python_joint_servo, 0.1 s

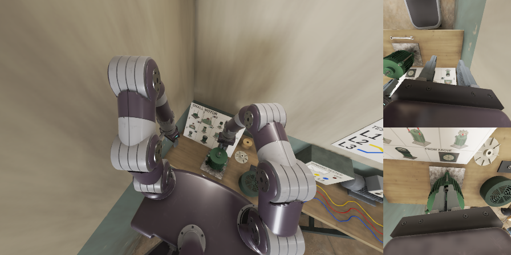R joints -25 41 27 89 0 23 -163, 426 -19 194, 0 0 -100, 14 -99 0, 9. L joints 18 6 28 132 -1 14 -34, 284 264 298, 0 0 -100, 28 96 0, 50. Torso joints 902. Base. Camera 8 29 946, 52 21 -83, 38 -92 0
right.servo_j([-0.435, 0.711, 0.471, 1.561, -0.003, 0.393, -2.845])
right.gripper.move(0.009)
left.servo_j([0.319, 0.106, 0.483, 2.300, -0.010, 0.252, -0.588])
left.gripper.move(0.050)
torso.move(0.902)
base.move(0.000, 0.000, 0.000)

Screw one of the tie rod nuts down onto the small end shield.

right.servo_j([-0.434, 0.717, 0.473, 1.551, -0.008, 0.397, -2.422])
right.gripper.move(0.006)
left.servo_j([0.317, 0.107, 0.482, 2.298, -0.011, 0.254, -0.585])
